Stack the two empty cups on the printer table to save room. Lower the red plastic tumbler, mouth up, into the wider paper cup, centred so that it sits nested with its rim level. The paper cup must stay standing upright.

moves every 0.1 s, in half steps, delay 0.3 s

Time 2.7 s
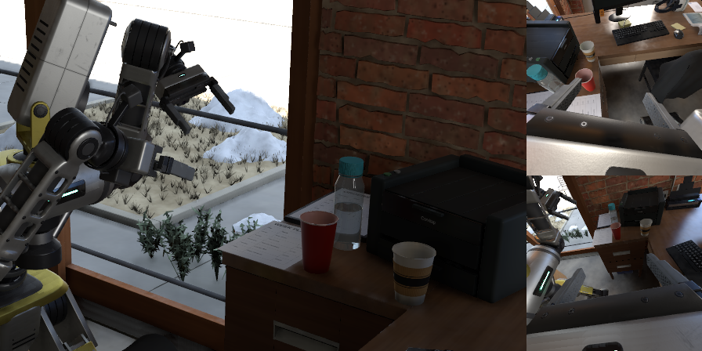C518 R466612585545545578587499451110e399646535 L479626709562558447425522437110e450578668

hold
L507502499499496502500
L516506499500492504500
L535510497500484509500
L555516496498472513500e539534457
L574522494497462519500e533542443
L588528494497456523500e540558433
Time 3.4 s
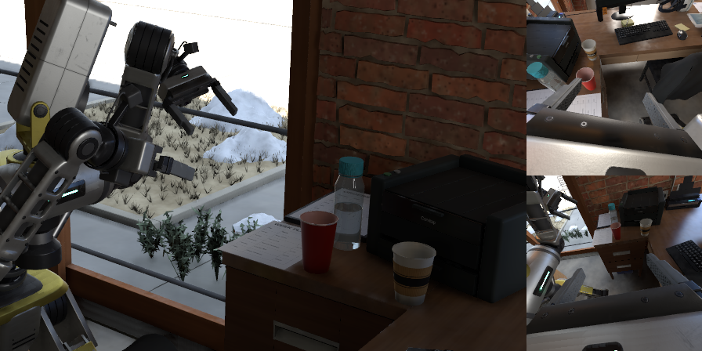C518 R466612585545545578587498451110e399646535 L483627709563560451429519432110e454581665

L593532493496452525500e550576431
L595536493496448525500e557592435
L594540495497448523500e555600443
L592544494497450523500
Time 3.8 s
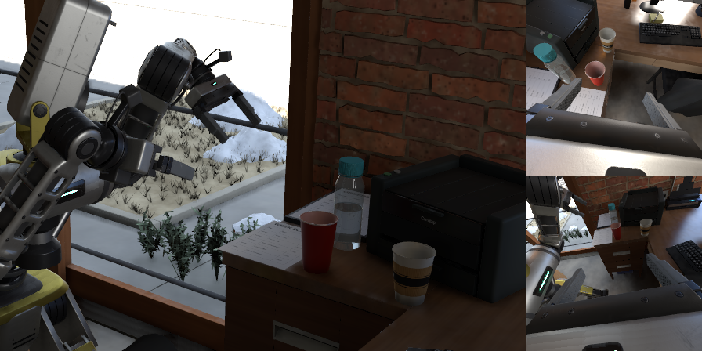C518 R466612585545545578587498451110e399646535 L501633707564570470452507413110e463593651

L587548496496450525500
L582554496496448525500
L576562500497450523500
L568568503497452523500
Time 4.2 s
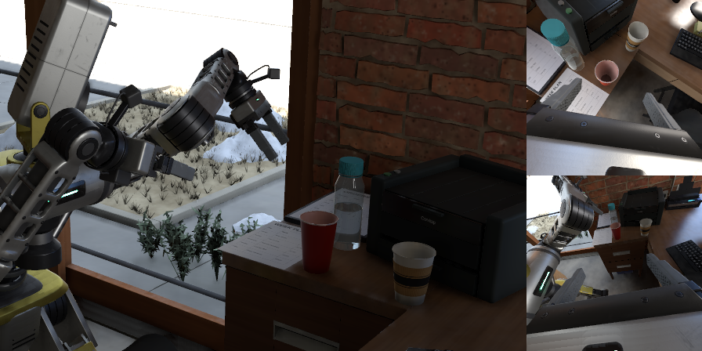C518 R466612585545545578587498451110e399646535 L521643706557582493488500401110e474613641

L552564503499460520500
L537556503500472513500
L521542502499484506500
L512530504
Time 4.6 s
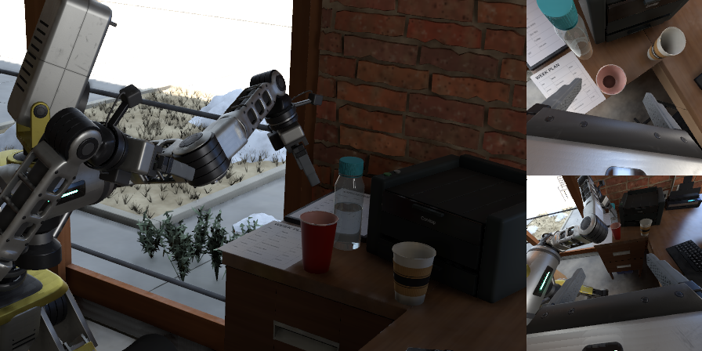C518 R466612585545545578587498451110e399646535 L536657706541591509523500403110e480628640

L505518503
L504510502
hold
hold
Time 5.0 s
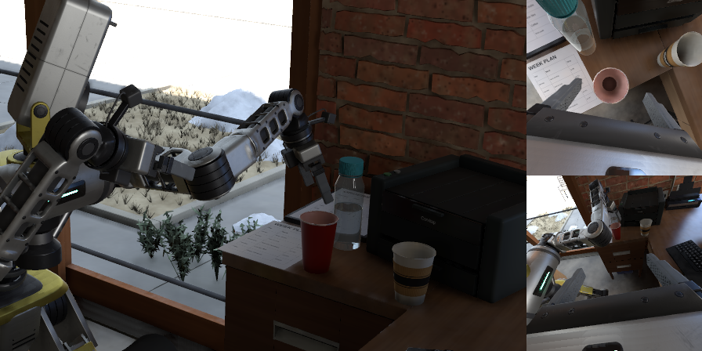C518 R466612585545545578587498451110e399646535 L539664706537592512530500405110e482633641

L500500500
L502508501
L505522503499500502500
L506540505498500504500
L506554505498500504500e507518504
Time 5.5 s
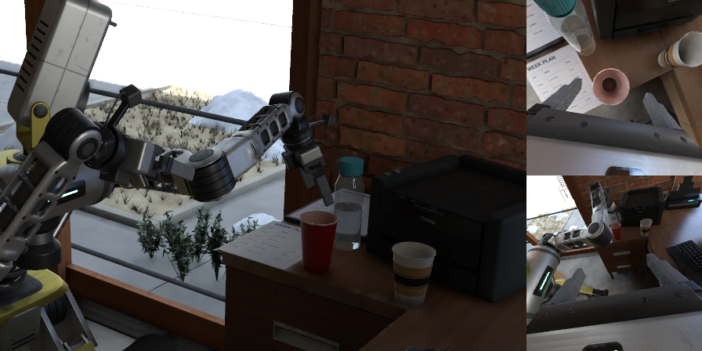C518 R466612585545545578587499451110e399646535 L539665707537592512530500405110e482633641

L504556504498500504500
L501550503
L499538502
L500526500502500501480
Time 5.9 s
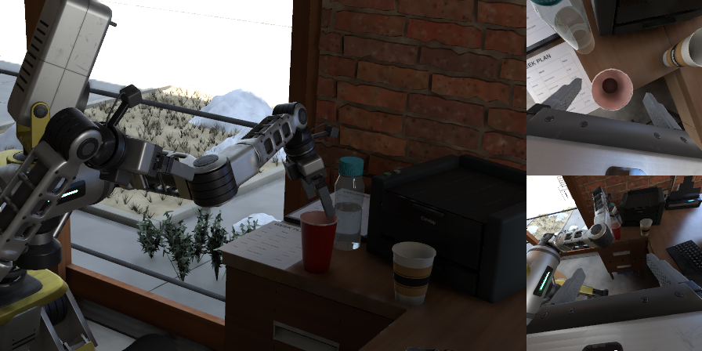C518 R466612585544545578587499451110e399646535 L541674708535593511530500405110e484637642

L500516500
L500508500
hold
hold
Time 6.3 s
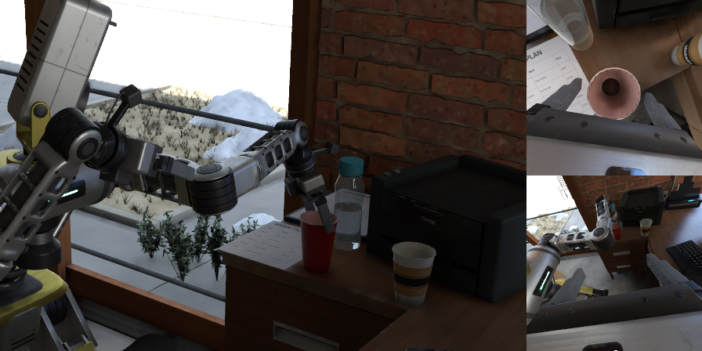C518 R466612585545545578587499451110e399646535 L541682708534593511530500405090e484641641

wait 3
L501500498500500500497
L501500498500500500496
L500500500
L500500500500500500497
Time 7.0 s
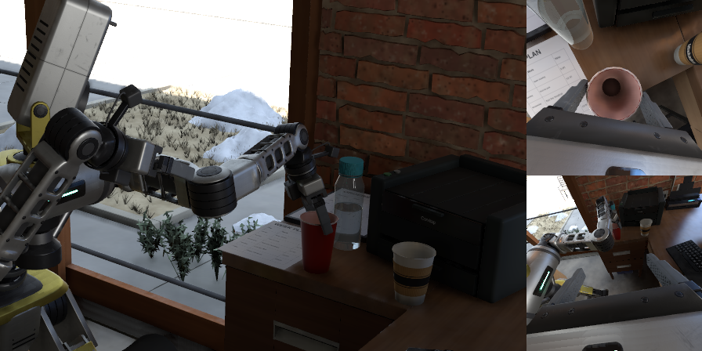C518 R466612585545545578587499451110e399646535 L541682708534593511530500405087e484641641

hold
hold
L500496500
L500486500
L500470500
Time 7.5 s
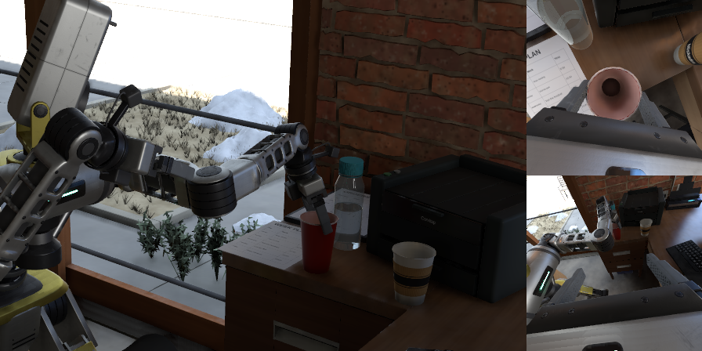C518 R466612585545545578587499451110e399646535 L541682708534593511530500405084e484641641

L499454502
L500436500498502499500
L500418500500506500500
L507406495500512500500
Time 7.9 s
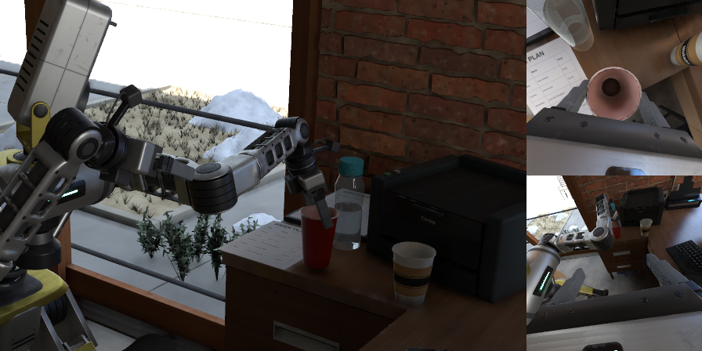C518 R466612585545545578587499451110e399646535 L541676708534593511530500405084e484638641

L515402487500518500500
L532412476500520500500e504446524
L554430460500520500500e503456521
L571452448500520500500
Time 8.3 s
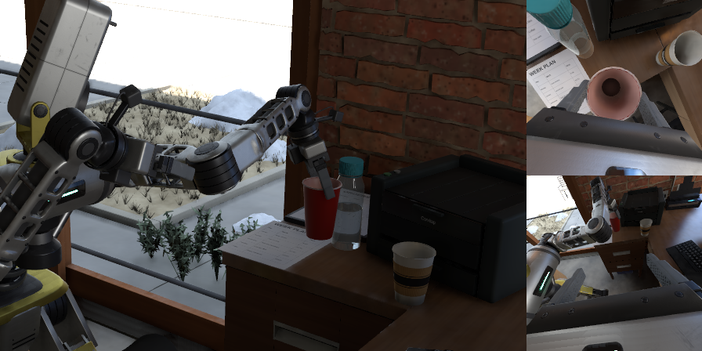C518 R466612585545545578587499451110e399646535 L542656706535593508522500402084e485628645

L580476442500520500500
L584494439498520499500
L585502437498520499500
L587504436499520497500
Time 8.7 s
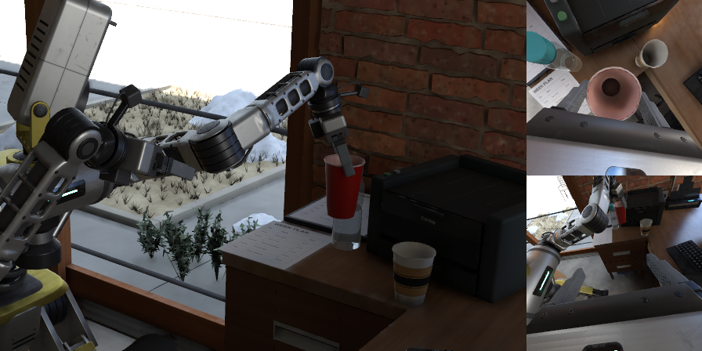C518 R466612585545545578587498451110e399646535 L557645696535594503506500400084e487621650

L587506436499520497500
L580508442500518500500
L569508452498510499500
L552510463499504497500
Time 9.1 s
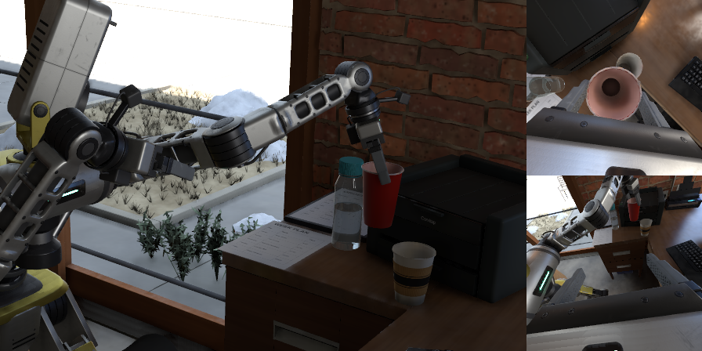C518 R466612585545545578587498451110e399646535 L575646682535594497491500400084e494622659

L532514476499502497500
L519514485
L510510494
L504504500
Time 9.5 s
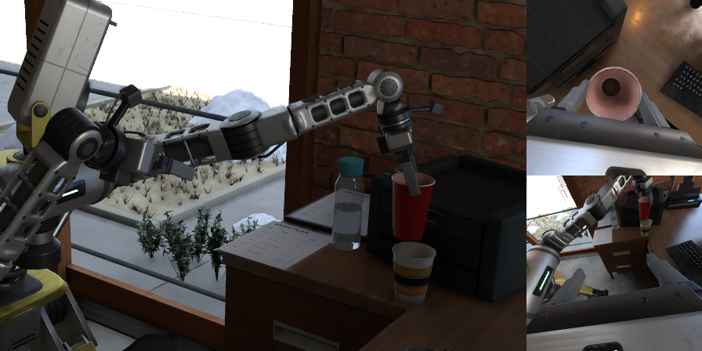C518 R466612585545545578587498451110e399646535 L587648673535594495486500401084e500622672

hold
L500500500
hold
hold
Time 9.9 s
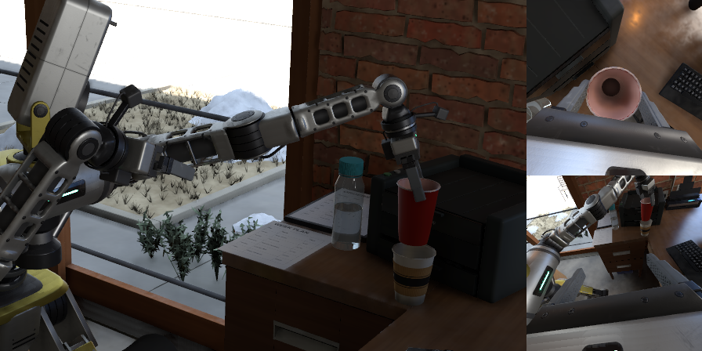C518 R466612585545545578587499451110e399646535 L588649673536593495486500401084e500622674

L500508500
L500520500
L500536500
L500550500
L501562498e496528467
L500568500
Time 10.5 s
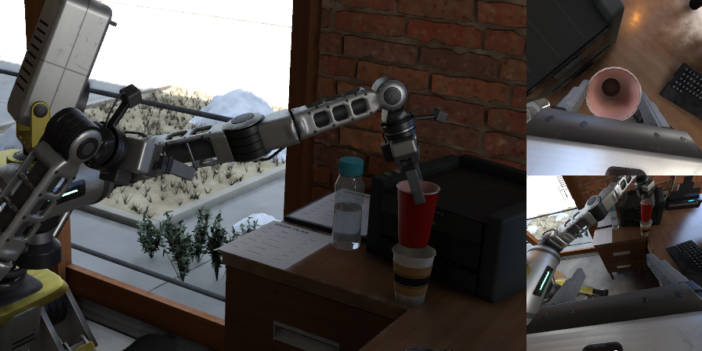C518 R466612585545545578587499451110e399646535 L588652673536593495486500401084e500625670

L500564500
L500556500
L500544500
L499532502
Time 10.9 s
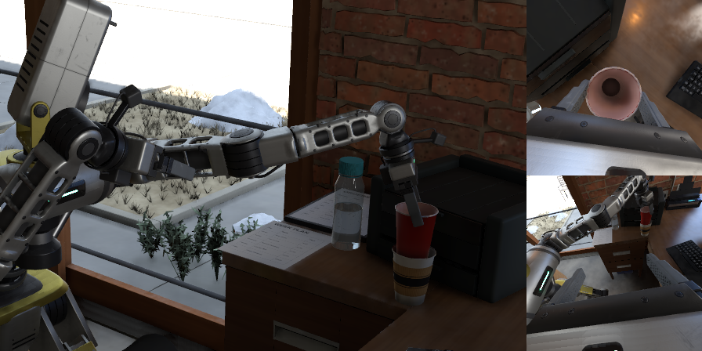C518 R466612585545545578587499451110e399646535 L588666673536593495486500401084e499632663

L500524500
L501518498
L500512500
hold
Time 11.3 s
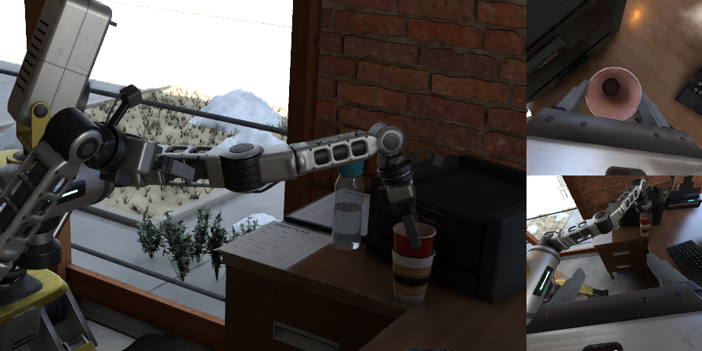C518 R466612585545545578587499451110e399646535 L588675673536593495486500401084e498637661

L500502500
hold
hold
L500502500500500500526
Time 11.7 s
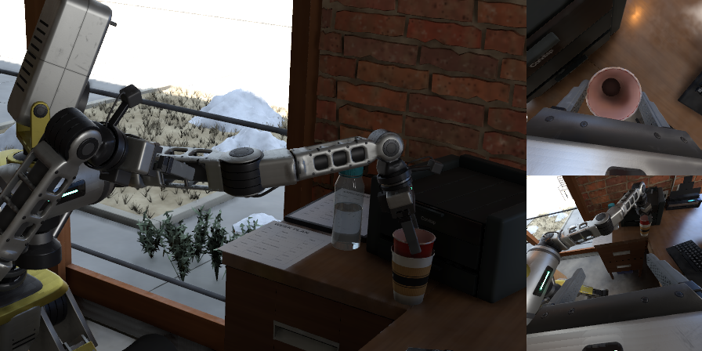C518 R466612585545545578587498451110e399646535 L588677673536593495486500401084e498638661

hold
hold
hold
L500494500
L500486500
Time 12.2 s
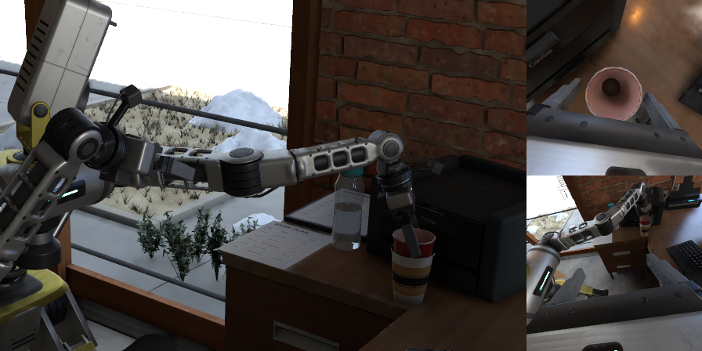C518 R466612585545545578587499451110e399646535 L588678673536593495486500401110e498638661

L497472501
L496456500
L491436500
L483422503e494452504
L479420503
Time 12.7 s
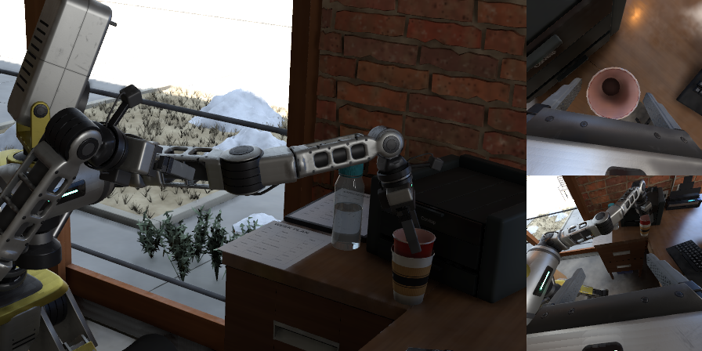C518 R466612585545545578587499451110e399646535 L588673673536593495486500401110e498635661

L476426504
L478440505
L483456503
L488472501
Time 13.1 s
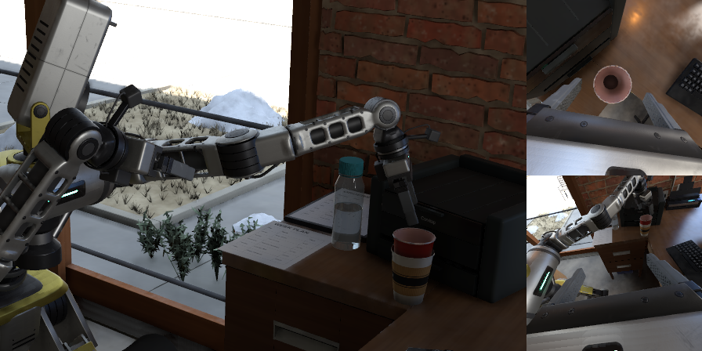C518 R466612585545545578587498451110e399646535 L584657673536593495486500401110e496625661

L496488500
L498494499
L500498500
hold
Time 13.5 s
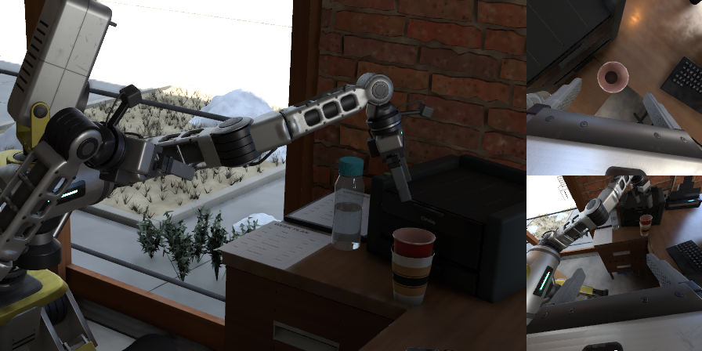C518 R466612585545545578587499451110e399646535 L580648674536593495486500401110e495622661

hold
hold
hold
hold
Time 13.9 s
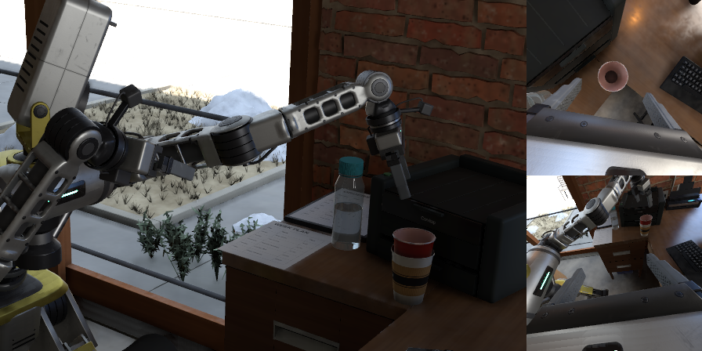C518 R466612585545545578587499451110e399646535 L580647674536593495486500401110e495622661

hold
hold
hold
hold
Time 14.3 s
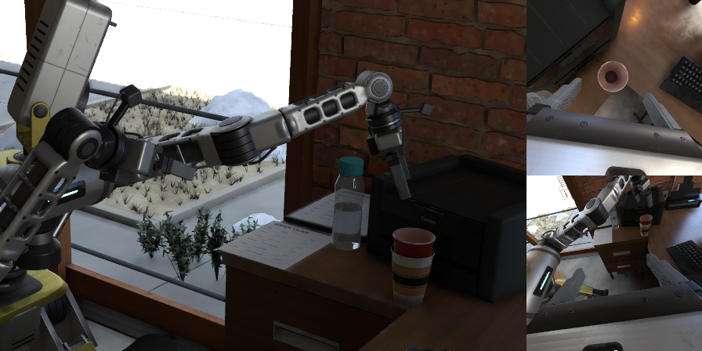C518 R466612585545545578587499451110e399646535 L580648674536593495486500401110e495622661

hold
hold
hold
hold
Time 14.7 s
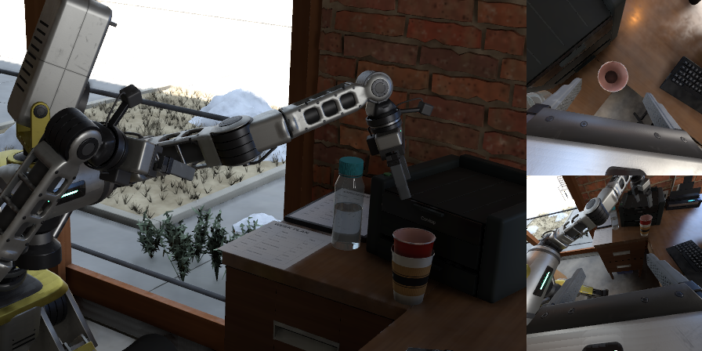C518 R466612585545545578587499451110e399646535 L580648674536593495486500401110e495622661

done
